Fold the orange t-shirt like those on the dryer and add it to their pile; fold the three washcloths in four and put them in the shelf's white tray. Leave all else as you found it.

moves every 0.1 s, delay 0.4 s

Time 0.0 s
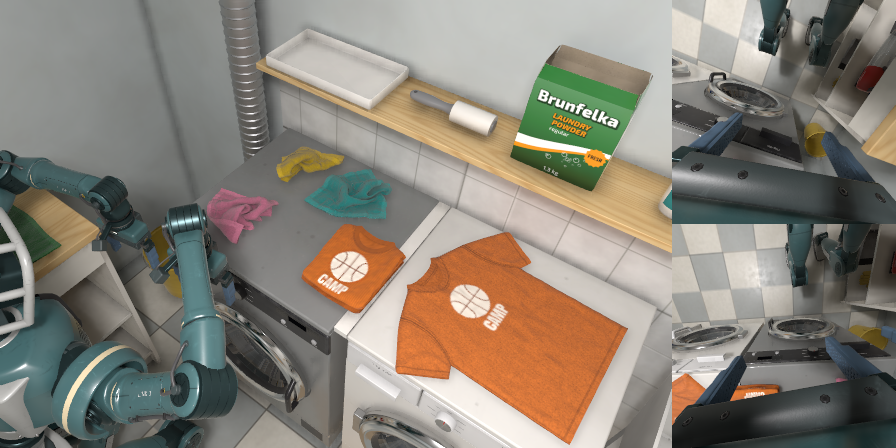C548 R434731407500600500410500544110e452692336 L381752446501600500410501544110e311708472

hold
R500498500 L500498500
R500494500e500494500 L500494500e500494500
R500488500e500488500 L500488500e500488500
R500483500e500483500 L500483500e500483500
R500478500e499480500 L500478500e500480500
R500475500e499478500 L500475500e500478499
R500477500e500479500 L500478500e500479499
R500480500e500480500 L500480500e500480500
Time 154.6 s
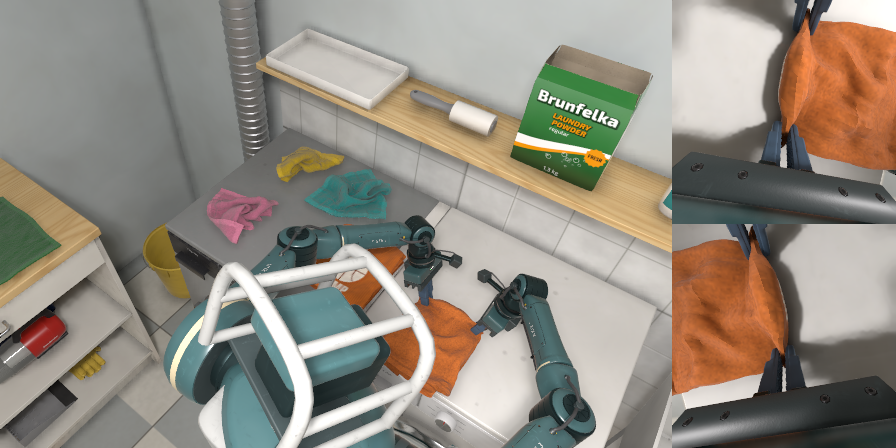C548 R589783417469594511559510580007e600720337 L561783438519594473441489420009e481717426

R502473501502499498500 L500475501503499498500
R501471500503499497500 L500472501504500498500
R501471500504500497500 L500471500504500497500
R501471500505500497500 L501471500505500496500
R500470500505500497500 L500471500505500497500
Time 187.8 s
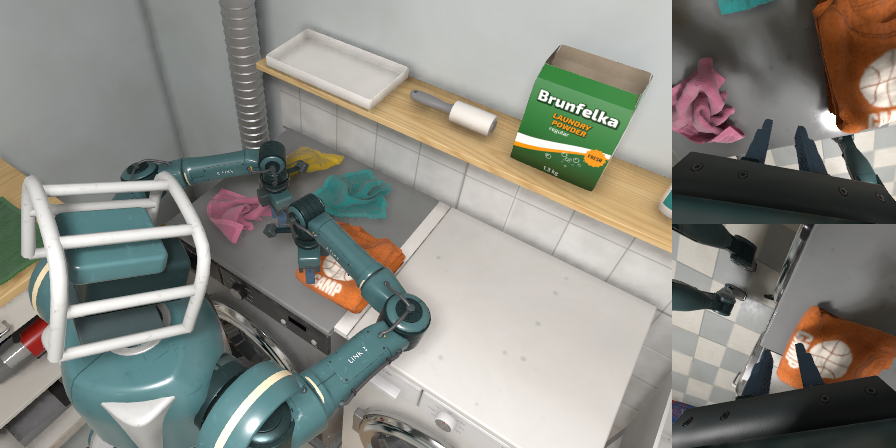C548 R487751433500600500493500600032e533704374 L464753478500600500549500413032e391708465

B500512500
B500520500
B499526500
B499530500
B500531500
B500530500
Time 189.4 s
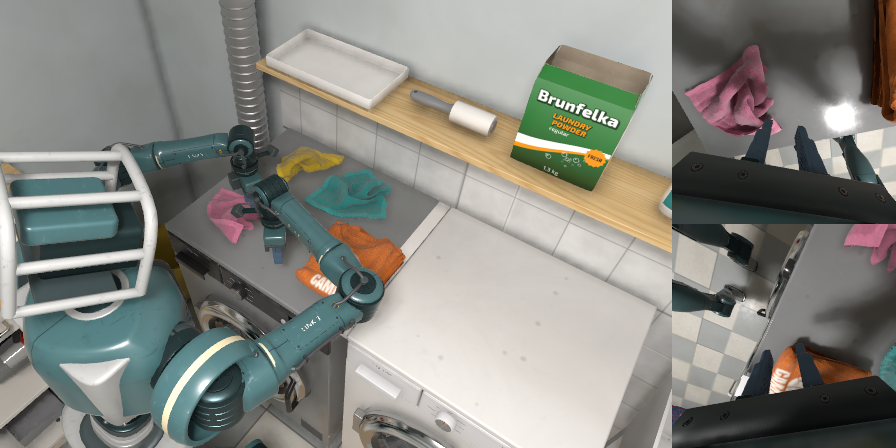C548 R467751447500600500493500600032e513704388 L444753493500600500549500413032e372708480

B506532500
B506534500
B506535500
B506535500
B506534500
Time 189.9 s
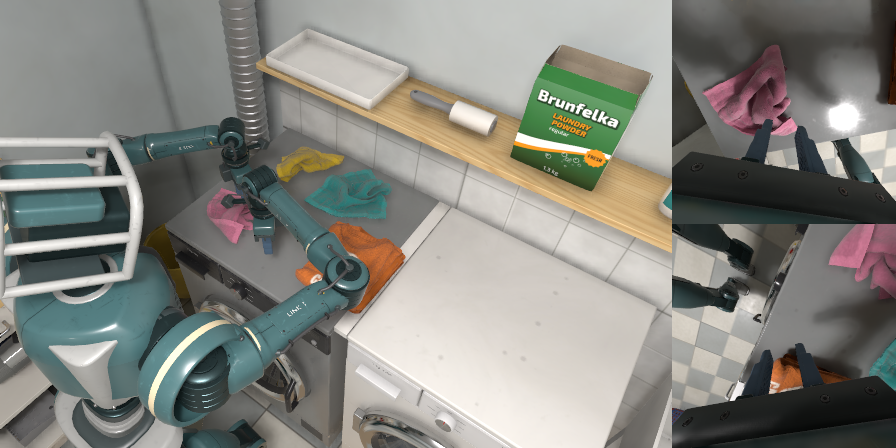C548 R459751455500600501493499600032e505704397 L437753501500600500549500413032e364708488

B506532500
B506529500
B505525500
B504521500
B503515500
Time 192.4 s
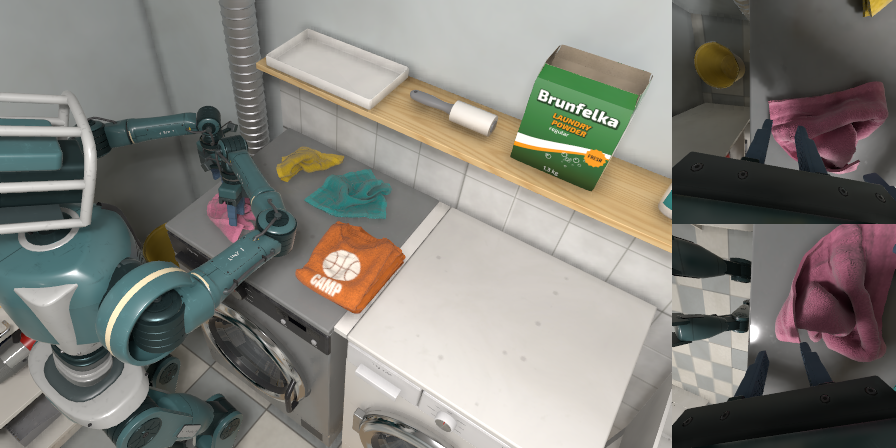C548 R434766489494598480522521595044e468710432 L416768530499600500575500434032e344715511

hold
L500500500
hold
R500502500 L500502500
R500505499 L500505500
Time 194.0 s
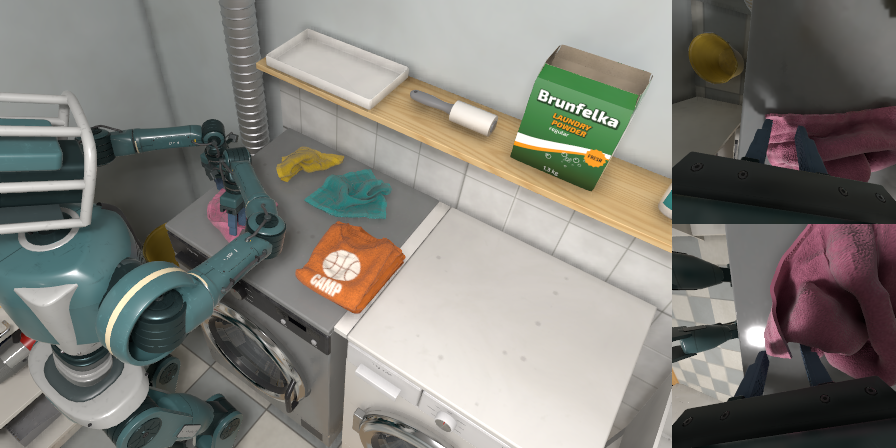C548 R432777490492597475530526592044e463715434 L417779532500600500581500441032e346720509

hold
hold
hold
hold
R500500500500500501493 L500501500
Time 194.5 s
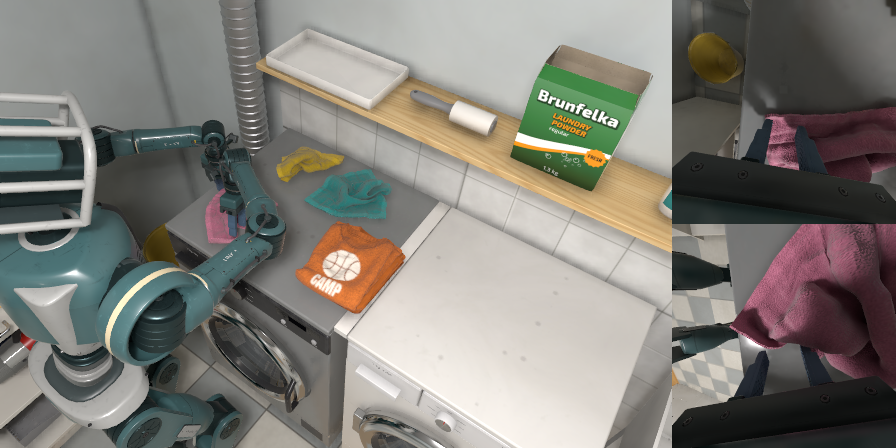C548 R432777490492597475530526592044e463716434 L417780531500600500581500441032e346720509

R500499499 L500502500
R500499498 L500503500499501500500
R499499498500500500493 L500502500
R499499498 L500502500
R499500498500499500493 L500502500
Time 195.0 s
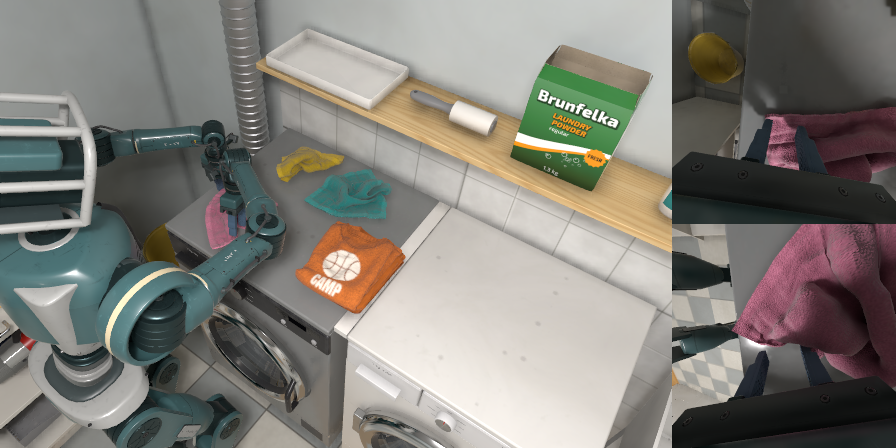C548 R432777490492597475530526592044e463716433 L417780531500600500581500441032e346720509

R499500498 L500502500
R499499498500500500493 L500502500
L500502499
R500499499500500500494 L500502499
R500499498 L500502500
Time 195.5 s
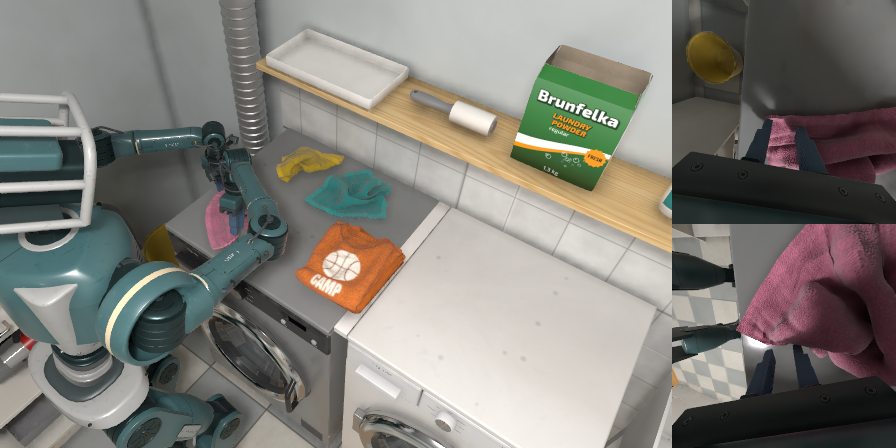C548 R432777489491597475530526592023e464716433 L417781532500600499581500441032e346720509

R500499498500500500497 L500502500
R500499498 L500502500
R499499498500500500497 L500502500
hold
hold
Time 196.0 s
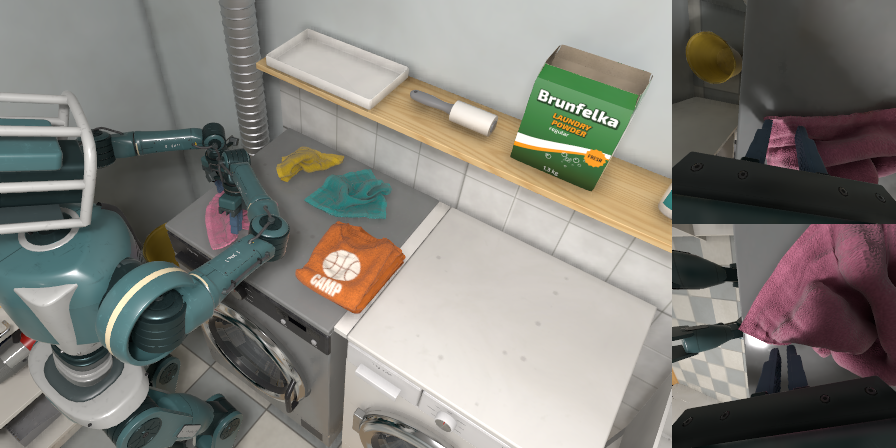C548 R432776488491597475529526592010e465716432 L417782531500600499581500441032e346721509

hold
R499499500501502499532
R497498499502504498500
R496496498503508498500
R494495497503511497500
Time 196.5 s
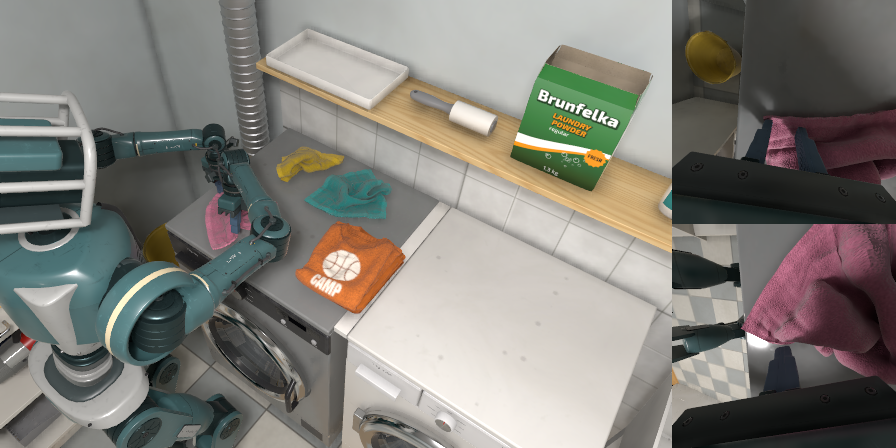C548 R432776487491597476530526592000e466716432 L417783531500600499581500441032e346721508

R493496497504512496500
R492496497504513495500
R493497497504514495500
R493499496504514496500
R492501495505514497500
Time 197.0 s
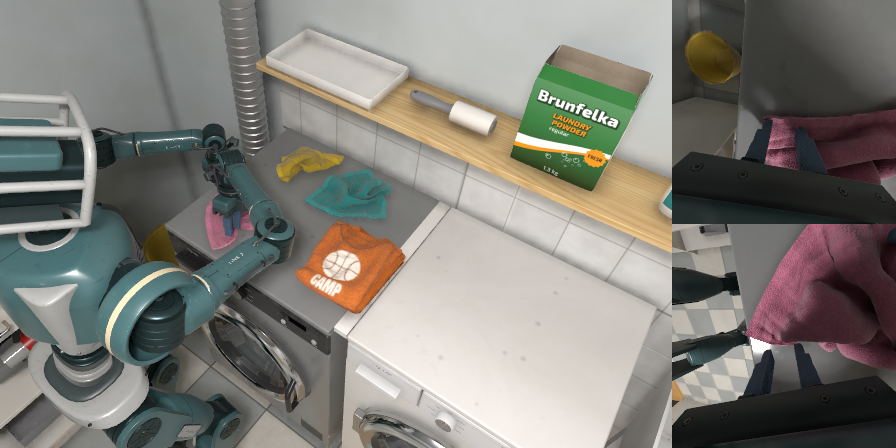C548 R429774486493598481543520588032e468715431 L417783531500600499581500441032e346721508

R491502495505515497500
R491503495504515497500
R492504495504514498500
R492506495504513498500
R493507496504512498500
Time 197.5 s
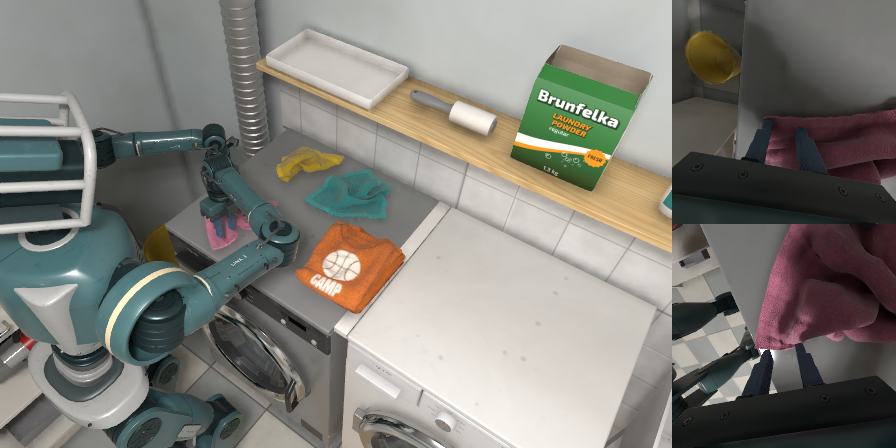C548 R426773484496599490563510577032e471716429 L417783531500600499581500441032e346721508

R494506497503509499500
R496504497502506499500
hold
R500501500500501500500
R500500500
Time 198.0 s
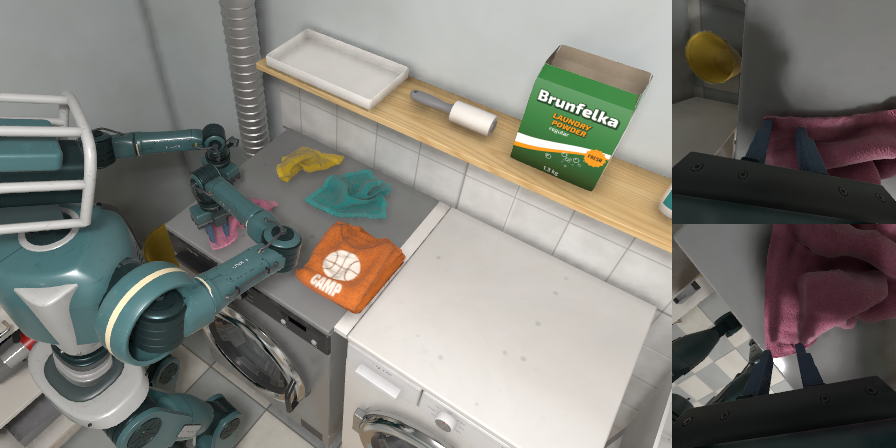C548 R421776481499600499582501557032e472718427 L417783531500600499581500441032e346721508

hold
R500500500
R500503500
R500507500 L500501500
R500512500
R500515500 L500502500
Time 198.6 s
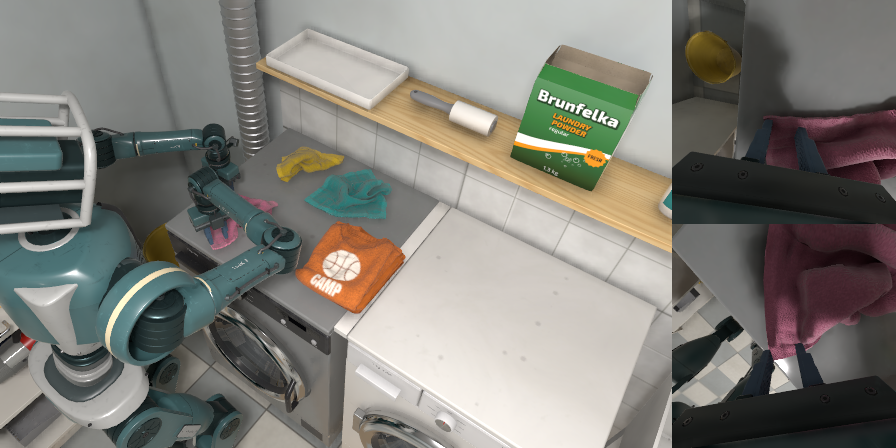C548 R420777481500600500585500553032e472719427 L417783531500600499581500441032e346721508

R501513500
R501509500 L500501500
L500501500
hold
R500501499
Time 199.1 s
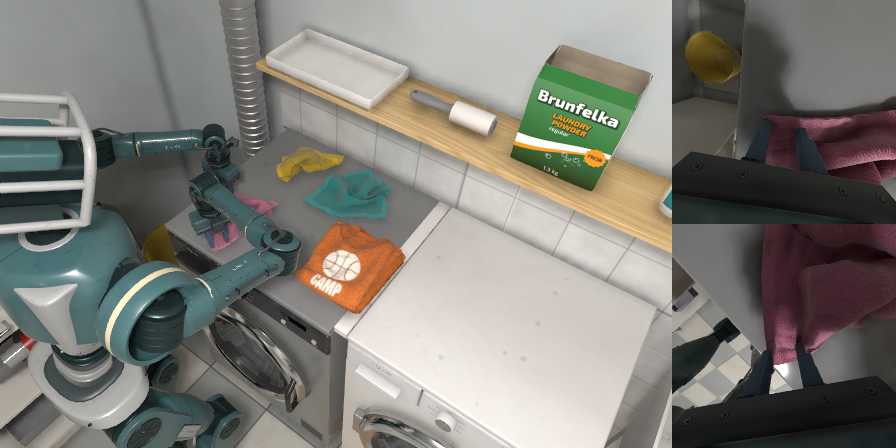C548 R420782481500600500585500553032e471721426 L417783531500600499581500441032e346721508

hold
R500501500
hold
R500502500 L500502500
hold
R500502500 L500502500
L500503500
R500503500
L500503500
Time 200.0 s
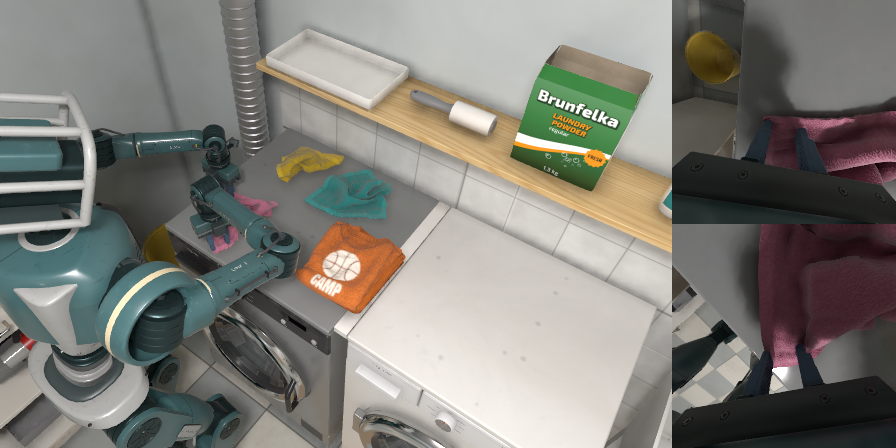C548 R420784481500600500585500553032e471722426 L417784531500600500581500441033e346721508

L500504500
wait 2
R500503500500500500497 L500503500500500500497
R500503500500500500496 L500503500500500500508
L500504500500500500497
R500502500499500500497
hold
R500503500500500500497 L500504500499500500497
hold
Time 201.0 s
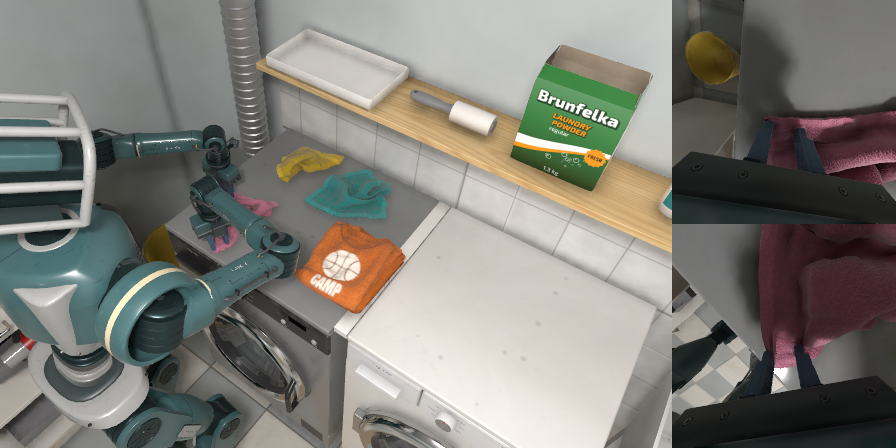C548 R420784481500600501585499553028e471722426 L417784531500600500581500441030e346721508

R500503500500500500497 L499503500500500500497
hold
R500503500499500500497 L499504501500500500497
hold
R501503500500500500497 L500504500500500500497
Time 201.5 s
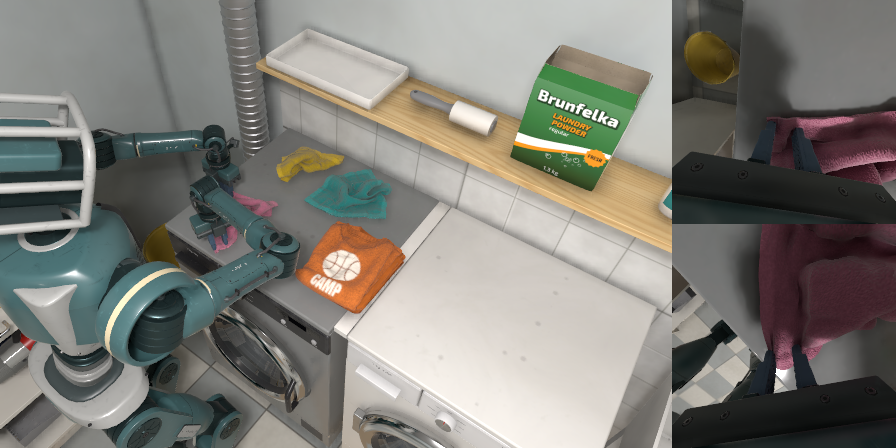C548 R420784481500600501585499553020e471722426 L417784531500600499580499441021e346721508

hold
R500503500500500501497 L499504500499500501497
hold
R501503500499500500497 L500504500500500500497
hold
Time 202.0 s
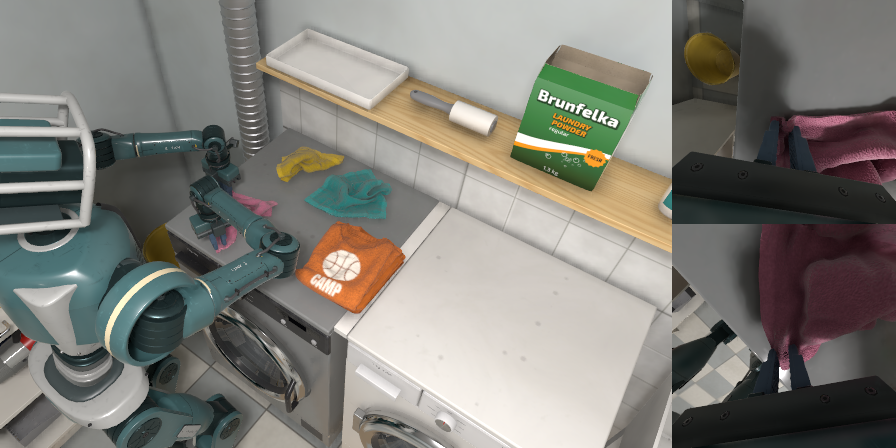C548 R420784481501600501585499553014e471722426 L417784531501600500580499441016e346721508

R501503500500500500497 L499504500500499500497
R501503500500500500500
hold
hold
hold
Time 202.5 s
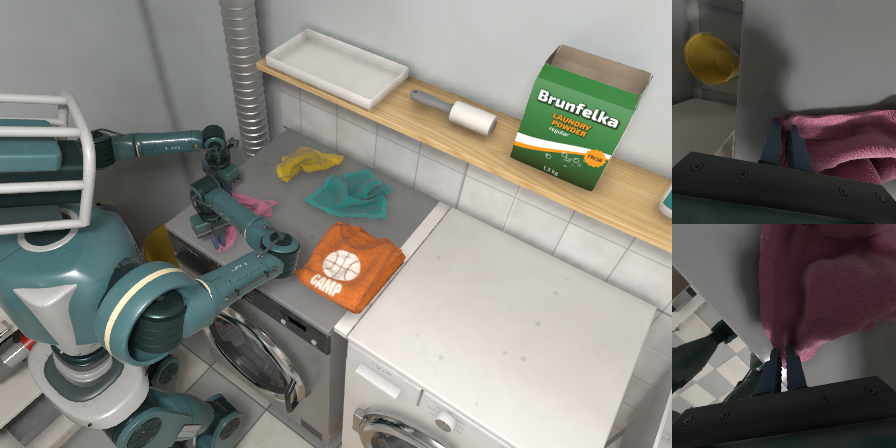C548 R420784481500600500585500553005e471722426 L417784531501600500580499441006e346721508

R501503500499500500508
hold
hold
hold
L499505500
hold
L499504500
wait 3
R501499500500500500504 L499500500500500501497
R501494500 L499495500500499501500
R501486500 L499487499500497501500
R501479499 L499479498500495501500
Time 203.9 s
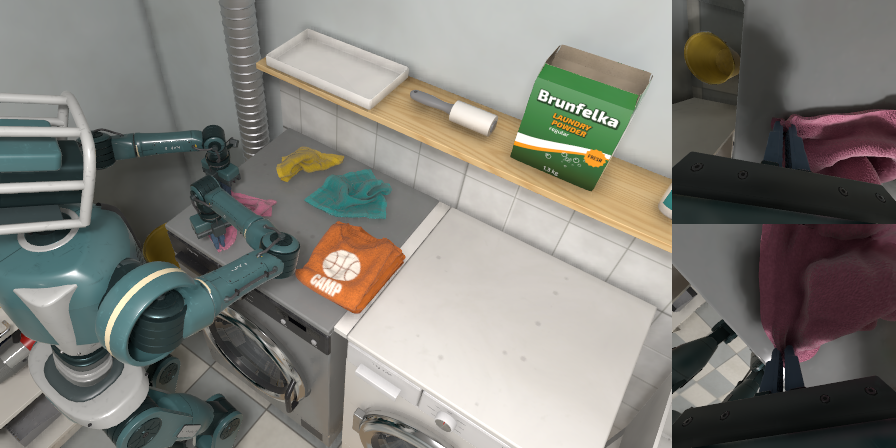C548 R420784481500600500585500553005e471722426 L417784531501600500581499441006e346722508

R502475497500499500500 L498475498500492500500
R503474497500497500500 L497474496500488500500
R505474496499496500500 L495473494500485500504
R506474494499496500500 L495473492499484500500
R507474492500495500500 L493474490499483501500
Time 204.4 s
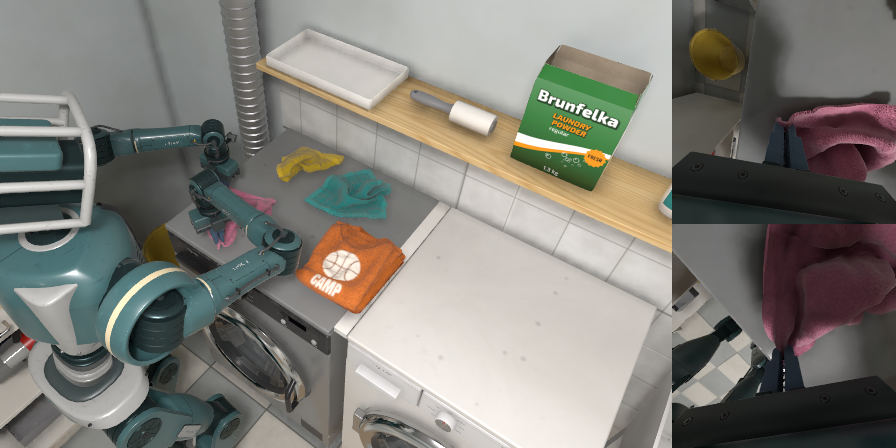C548 R420779480500600500585500553004e472720426 L416779531499600500583501445004e345719509

R508474492500495500500 L493474488500483501500
R510473491500495500500 L492473487500483500500
R510474491500495500500 L491474486500484500500
R510474491499495500500 L491474485500484501500
R510474490499495500500 L491474485500483501500e492487503
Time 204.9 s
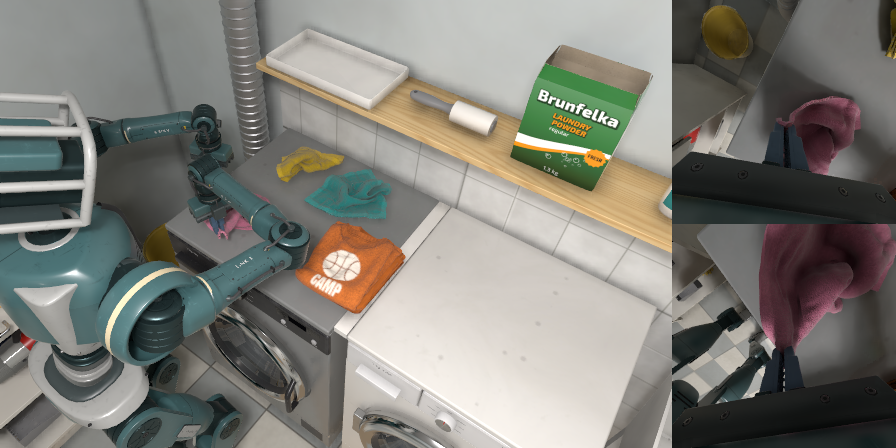C548 R424763477500600500580500560004e477712425 L413763527499600500596501472004e341715511

R510474491500495500500 L491475485500483500500e490479504
R510474492500495500500e510476492 L490475485500483500500e489474504
R510474493500495500500e509473492 L490474484499483500500e490472503
R511473493500494500500e508474492 L490473483499483501500e491474502
R512472494500493500500e507472490 L491472481500483501500e493474502
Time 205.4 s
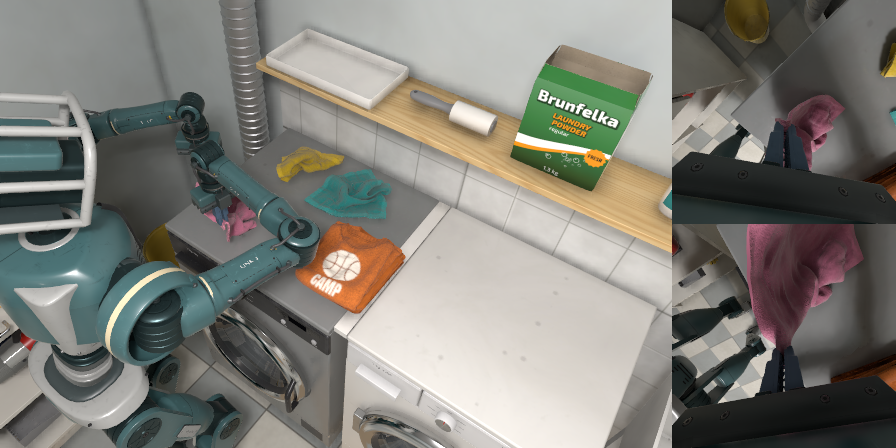C548 R429750473500600500575500566004e482705421 L409749519499600500600501500004e337710512

R513472495499494500500e506474490 L490472480500483500500e493475500
R513474495499494500500e505475490 L490474480500484500500e493475498
R512475496500494500500e504477489 L491476480499485500500e494478499
R511479497500495500500 L493480482499487500500e497484498
R509483498500496500500 L494483485500489501500e497484498
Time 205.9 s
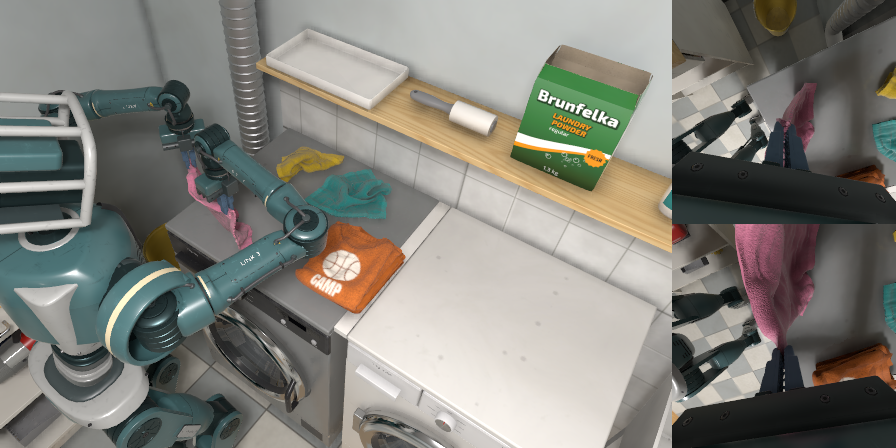C548 R435733469500600500567500574004e487691416 L404733509499600500594500534004e332695514

R507488499500497500500 L495488489500492501500e498486498
R505491499500498500500e501490496 L497492493500494500500e498490498
Re500492497 Le498495499
R500499500 L500499499
L500500500
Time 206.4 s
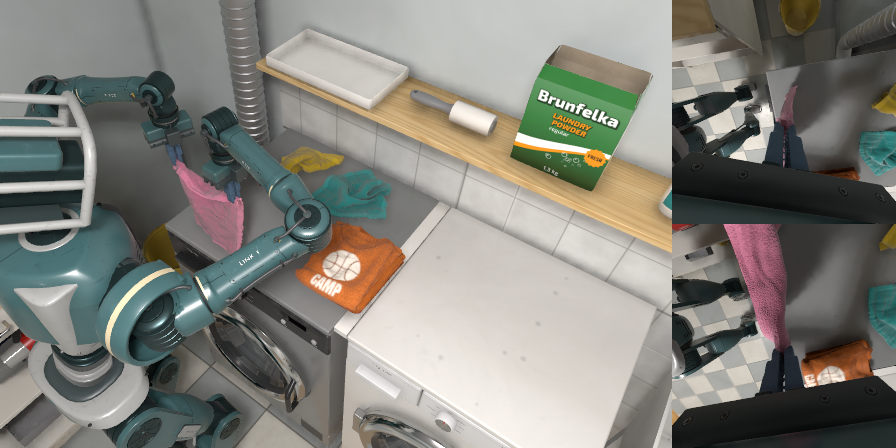C548 R441722467500600500560500580004e489682411 L400722500499600500583501555004e329684513

hold
R500500500
hold
hold
hold
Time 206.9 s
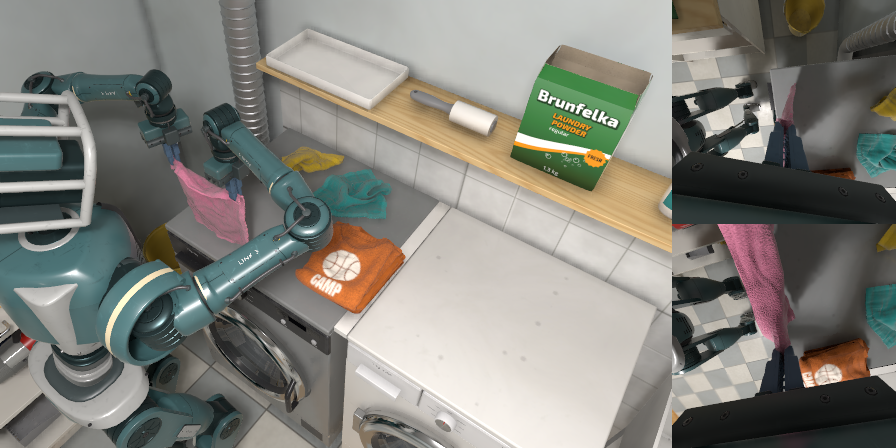C548 R442720467500600500559500581004e490679410 L399720498499600500581500558004e328681512

hold
hold
hold
hold
hold
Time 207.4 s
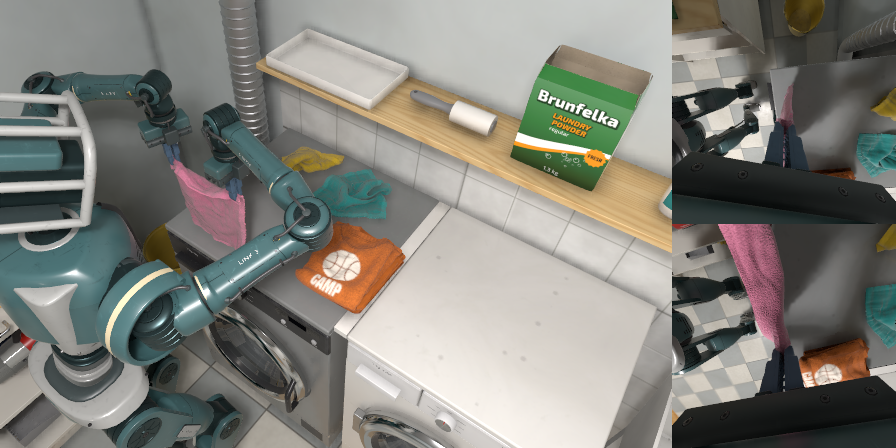C548 R442720467500600500559500581004e490679410 L399720498500600500581500558004e328681512

hold
hold
hold
hold
hold
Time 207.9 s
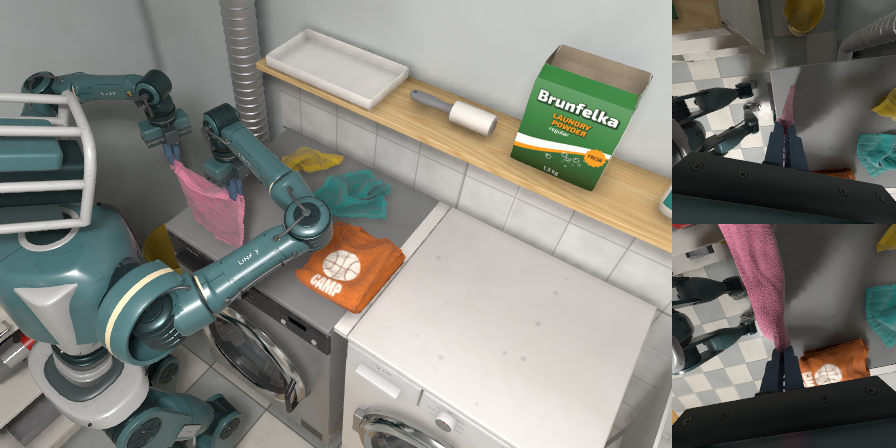C548 R442720467500600500559500581004e490679410 L399720498500600500581500558004e328681512

hold
hold
hold
hold
hold
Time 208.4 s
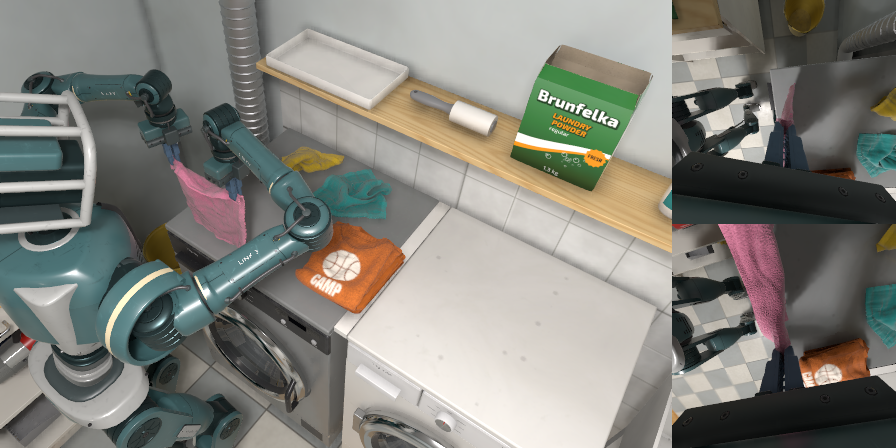C548 R442720467500600500559500581004e490679410 L399720498500600500581500558004e328681512

hold
hold
R500496499 L499496500500499500500
R500491499 L499491500
R500485498e498486496 L498485499500498500500e498488498
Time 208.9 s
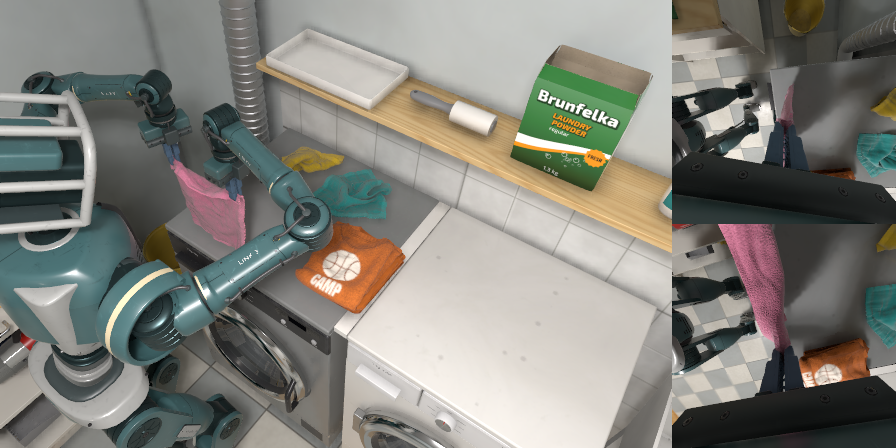C548 R442720467500600500559500581004e490679410 L399720498500600500581500558004e328681512

R500481496500499500500e497479494 L497480498500498500500e496480495
R500478496e497481494 L496478498500498500500e495478494
R500478496 L496479499500498500500e495480494
R500483497 L497483500500498500500e497485495
R500489498e498489496 L498489500
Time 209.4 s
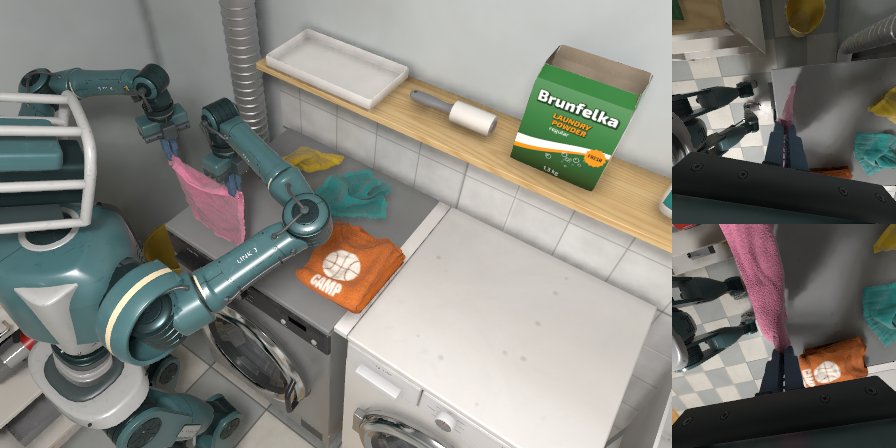C548 R442715466500600500559500581004e489676410 L399715498500600500580500560004e328679512

R500495499 L499495499
R500498500
hold
hold
hold
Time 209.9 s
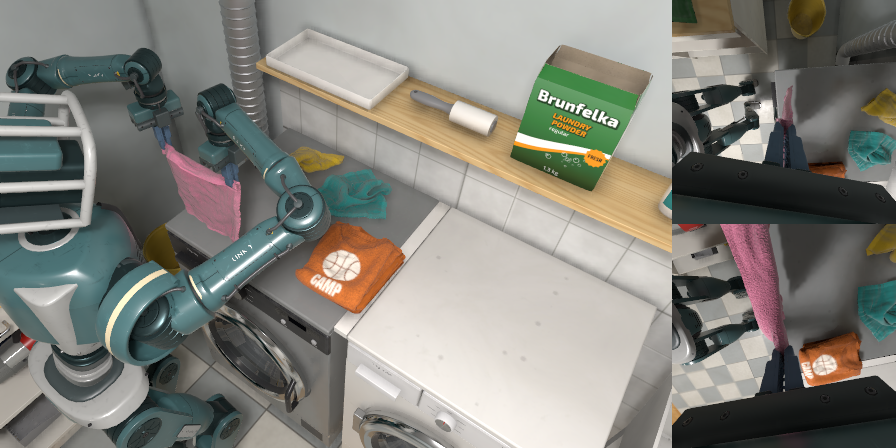C548 R442707464500600500559500581004e488668407 L397707497500600500579500562004e325670509

hold
hold
hold
hold
hold
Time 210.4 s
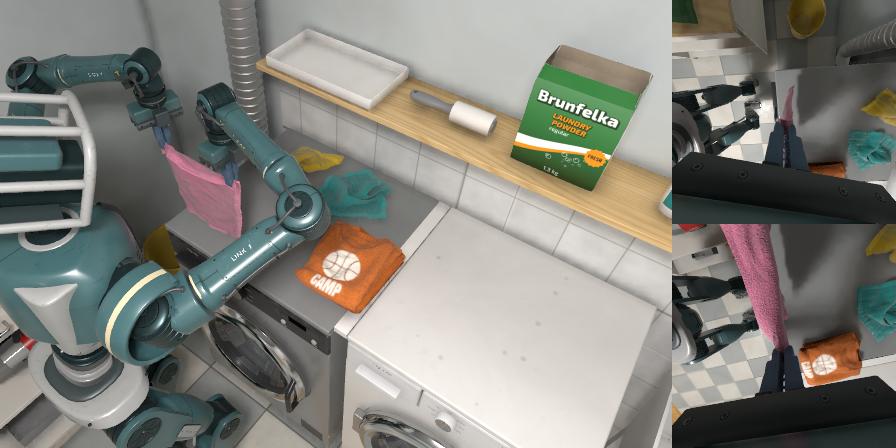C548 R442706464500600500559500581004e488668407 L397706497500600500579500562004e326670509

hold
hold
hold
hold
R498501496 L497501497
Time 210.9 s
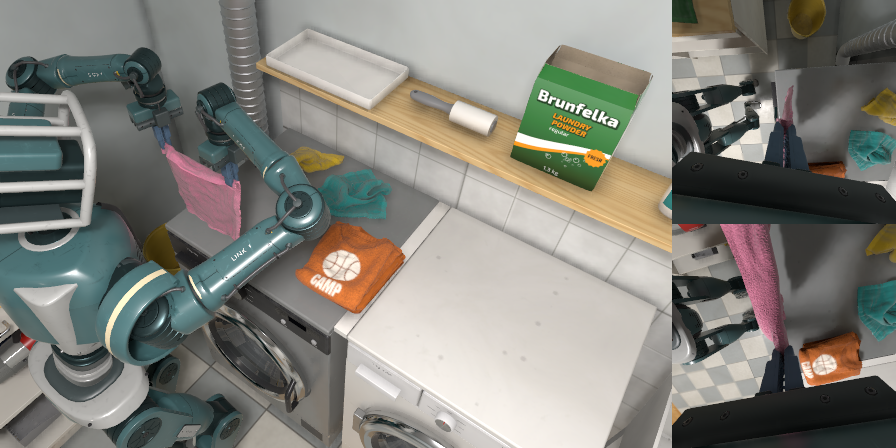C548 R442706464500600500559500581004e488668407 L397706497500600500579500562004e326670509

R495502492 L494502493
R491504486 L489504487
R488507481 L486507483
R487512479 L484512481
R487517480500500500500 L484516482
R490522485 L488521486
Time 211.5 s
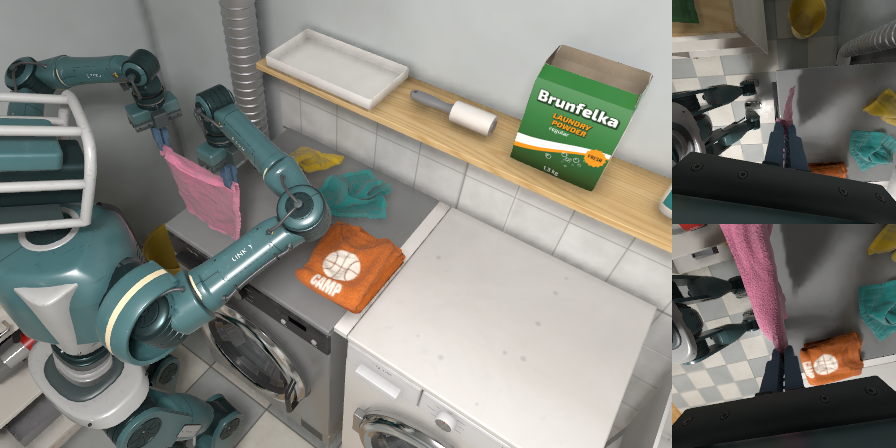C548 R442707463500600500559500581004e488668406 L396707496500600500579500562004e324670509

R494526490 L492526490
R497529495 L496529494
R498530497 L498530497
R500529499 L499530499
R502528502 L501528502
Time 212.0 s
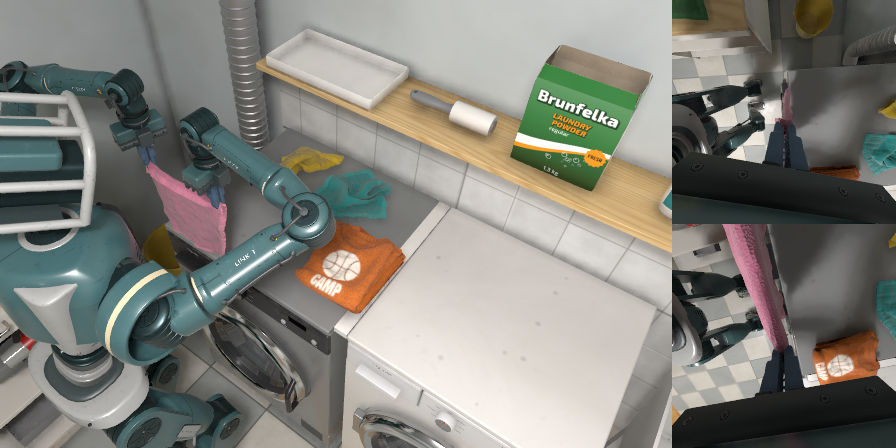C548 R435715453500600501559499581004e491670404 L388714487500600500579500562004e318673509

R508522510 L507521510
R514513519e500505502 L514513519
R517508524 L517509523
R517506524 L518507524e510502503
R517507524 L518507524e512499502
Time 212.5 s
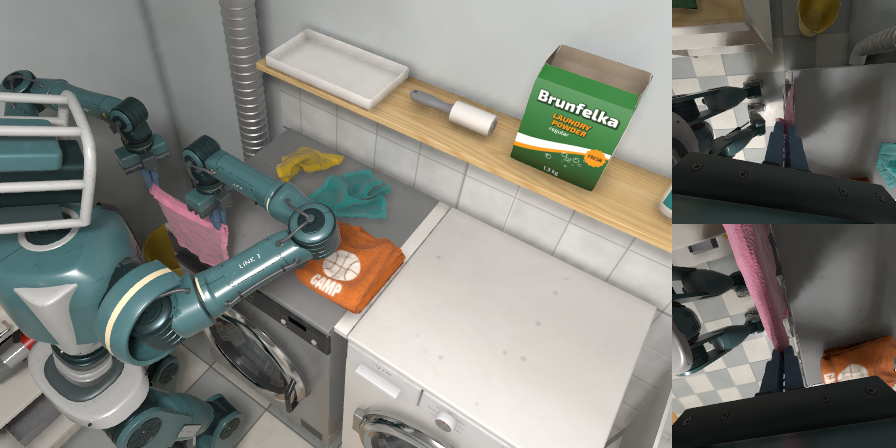C548 R434730451500600500559500581004e493678405 L387731485500600500579500562004e317680510

R517508524 L517508523
R517510523 L517509523
R517510523 L517510524
R517510523 L517510524
R517510523 L517510523
